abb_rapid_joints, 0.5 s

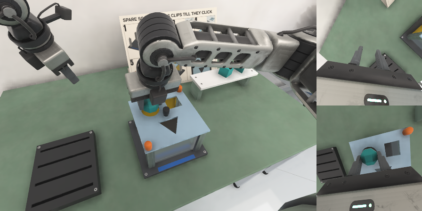R joints 81 31 -78 121 -110 98 80, 399 -68 159, 29 3 -96, 11 -99 0, 44. L joints 105 39 -100 99 -94 75 5, 520 142 206, 34 -6 -94, -79 -55 -25, 38. Torso joints 393. Base. Head -14 48. Camera 116 -19 464, 65 -16 -74, -24 -97 0
T_ROB_R: MoveAbsJ [80.5,30.7,-77.7,120.8,-110.4,97.9,80.2], vmax, fine, tool0;
T_ROB_R: g_MoveTo 43.8;
T_ROB_L: MoveAbsJ [105.2,38.6,-99.6,99.2,-93.8,75.3,4.8], vmax, fine, tool0;
T_ROB_L: g_MoveTo 37.9;
Set_torso [392.9];
Set_base [0.0,0.0,0.0];
Set_head [-14.0,47.9];

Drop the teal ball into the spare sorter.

T_ROB_R: MoveAbsJ [79.5,30.8,-78.7,120.9,-111.9,97.0,80.2], vmax, fine, tool0;
T_ROB_R: g_MoveTo 28.9;
Set_base [-0.3,0.0,0.0];
